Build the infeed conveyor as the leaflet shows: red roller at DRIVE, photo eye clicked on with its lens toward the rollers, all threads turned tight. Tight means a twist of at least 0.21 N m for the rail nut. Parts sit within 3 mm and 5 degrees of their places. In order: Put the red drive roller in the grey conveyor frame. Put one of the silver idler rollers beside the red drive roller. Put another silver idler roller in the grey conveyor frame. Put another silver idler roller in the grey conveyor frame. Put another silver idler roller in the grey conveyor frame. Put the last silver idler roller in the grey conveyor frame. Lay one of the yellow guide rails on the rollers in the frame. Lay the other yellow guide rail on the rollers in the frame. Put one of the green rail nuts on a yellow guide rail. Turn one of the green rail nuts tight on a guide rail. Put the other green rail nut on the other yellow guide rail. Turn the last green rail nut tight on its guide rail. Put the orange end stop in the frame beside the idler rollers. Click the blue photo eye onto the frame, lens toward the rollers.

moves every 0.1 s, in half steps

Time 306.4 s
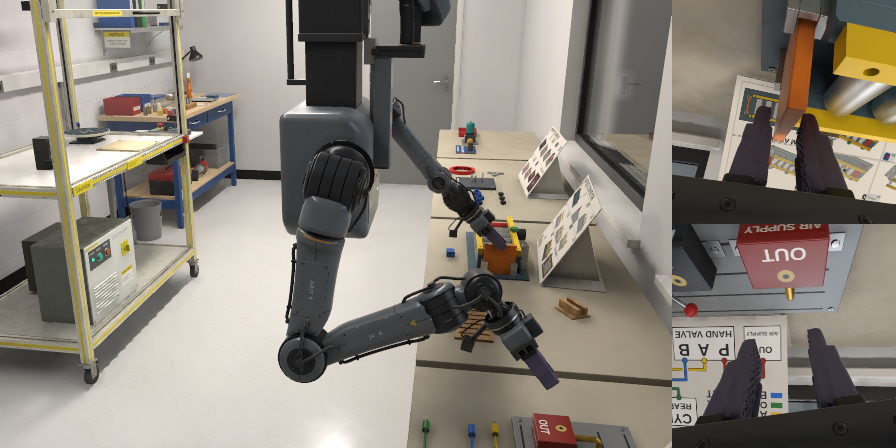C518 R600668521561577481512515598040e484661537 L631680739570570488517500599024e533573752

L494458503
L494452503
L496460501
L497472500
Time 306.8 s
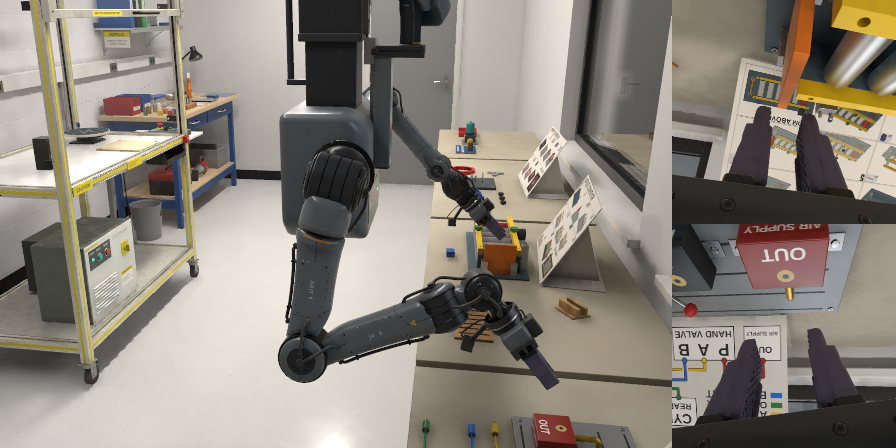C518 R600668521561577481512515598040e484661537 L630671740570571489516500599024e530565752

L499486499
hold
hold
hold
B493500502
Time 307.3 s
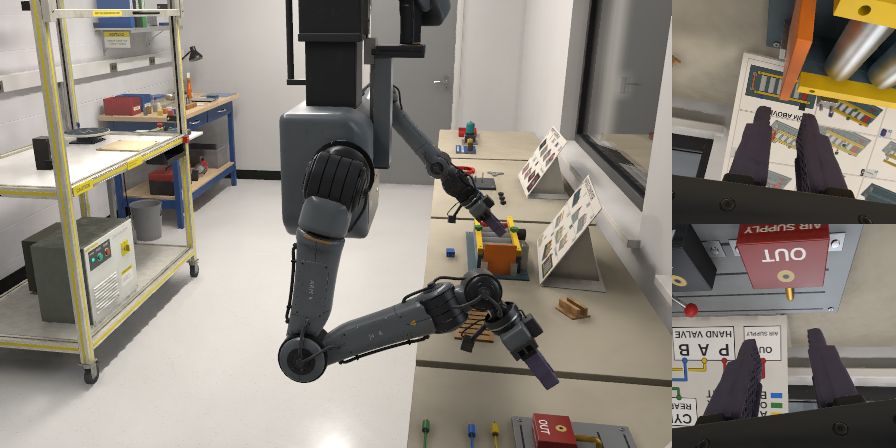C518 R600668521561577481512515598040e484661537 L629669740570571488517500599024e530563752

B480501505
B471501507
B471501507
B482500504
